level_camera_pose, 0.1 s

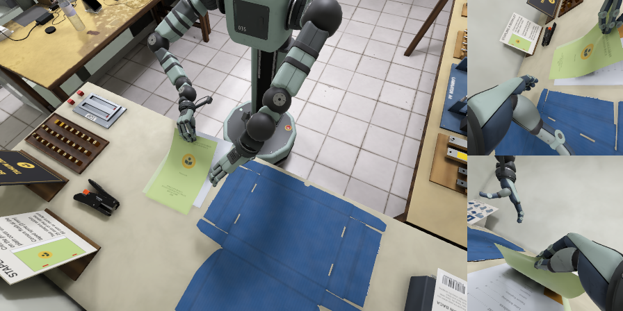R -196 720 474, 28 57 -77, -27 -73 -63, 0, tips 12 33 106, 18 42 105, 4 43 106, -11 42 101. L -43 650 309, 7 100 4, 89 -8 44, 81, tips 13 31 89, 18 -110 90, 3 -111 91, -11 -111 88. Base. Camera 1606, -6 87 48, 100 6 0
R451680369528557423473427437000t500500500i500500500m500500500r500500500 L489662327507600504589492544081t500500500i500500500m500500500r500500500 B500500500

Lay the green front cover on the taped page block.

R453686372526552419476422442000t503517494i499490496m500495497 L489663327507600504590492544081
